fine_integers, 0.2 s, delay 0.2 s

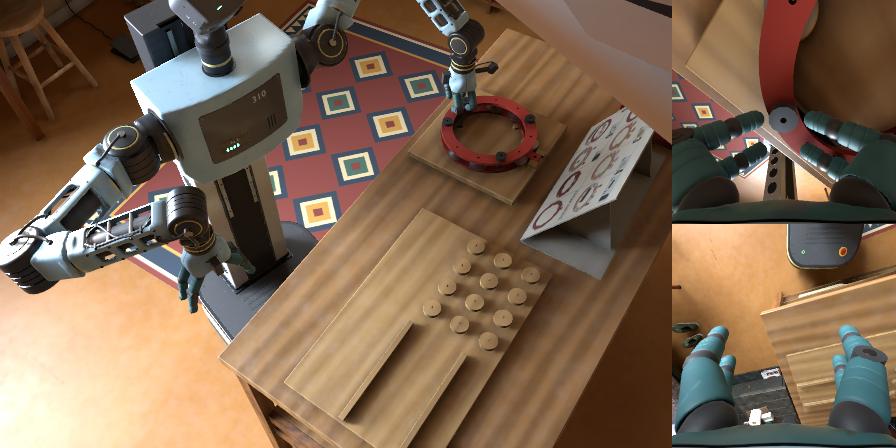R 355 -241 214, 0 0 -100, 0 100 0, 112, tips 19 -66 131, 19 66 131, -19 66 131, -19 -66 131. L 217 557 53, -1 1 -100, 87 -49 -1, 34, tips 19 25 110, 19 -25 109, -19 -25 109, -19 24 109. Base. Camera 1030 -386 1248, -49 32 -81, 62 78 -7
35543,-24054,21393,9,-31405,26,11170,1857,-6588,13114,1857,6571,13121,-1857,6571,13121,-1857,-6575,13119,21681,55718,5277,-27032,-15836,52,3417,1855,2526,10952,1857,-2511,10934,-1857,-2496,10919,-1857,2440,10920,0,0,0

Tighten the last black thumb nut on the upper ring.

35520,-24044,21401,7,-31415,5,11170,1857,-6583,13116,1857,6567,13122,-1857,6567,13122,-1857,-6567,13122,21745,55636,5230,-26526,-16670,60,2754,1855,2026,10952,1857,-2011,10934,-1857,-1996,10919,-1857,1940,10920,-14,-12,1
